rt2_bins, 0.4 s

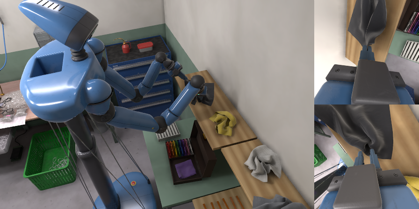R 637 -1 508, 21 43 -88, 90 -44 0, 22. L 616 195 527, 64 -26 -72, -75 1 -66, 2. Base. Camera 201 -1064 1463, 12 75 -66, 97 -24 -9

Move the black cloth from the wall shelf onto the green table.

0 126 128 117 128 128 128 195 128 128 128 128 128 128 252 128 128 128
